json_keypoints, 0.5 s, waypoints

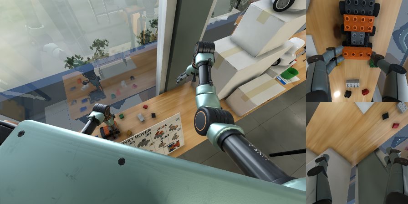R 614 -90 334, 0 0 -100, 0 100 0, 126, tips 0 -75 146, 12 74 147, -12 74 147. L 331 358 78, -1 -1 -100, 76 65 -1, 57, tips 0 37 145, 12 -37 146, -12 -37 147. Base. Camera 117 17 928, 47 11 -87, 24 -97 0
{"right": {"points": [614.0, -89.8, 454.1, 613.8, -162.9, 334.2, 613.8, -16.8, 334.1], "thumb": [0.0, -74.9, 145.6], "index": [11.5, 73.6, 146.7], "middle": [-11.5, 73.6, 146.7]}, "left": {"points": [331.8, 359.0, 198.4, 360.1, 383.2, 78.0, 301.4, 333.1, 78.9], "thumb": [0.0, 37.5, 145.2], "index": [11.5, -36.8, 146.4], "middle": [-11.5, -36.7, 146.5]}, "base": [0.0, 0.0, 0.000]}

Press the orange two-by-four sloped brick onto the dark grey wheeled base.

{"right": {"points": [614.6, -90.1, 453.9, 614.5, -163.2, 333.9, 614.5, -17.1, 333.9]}, "left": {"points": [331.4, 357.5, 192.0, 354.8, 377.8, 72.0, 307.0, 337.7, 72.1], "thumb": [0.0, 6.8, 136.3], "index": [11.5, -12.0, 140.6], "middle": [-11.5, -12.0, 140.7]}, "base": [0.1, 0.0, 0.000]}
